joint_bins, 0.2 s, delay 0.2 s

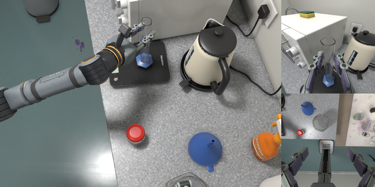R joints 114 -17 3 7 -116 19, 612 -35 441, 0 0 -100, 0 -100 0, 106. L joints 20 33 97 -12 -63 44, 654 511 231, 73 60 -34, 64 -77 0, 30. Torso joints 800. Camera 524 1 1060, 8 35 -93, 98 -21 1

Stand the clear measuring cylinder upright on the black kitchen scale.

128 128 129 128 128 128 255 129 127 127 127 128 128 0 128
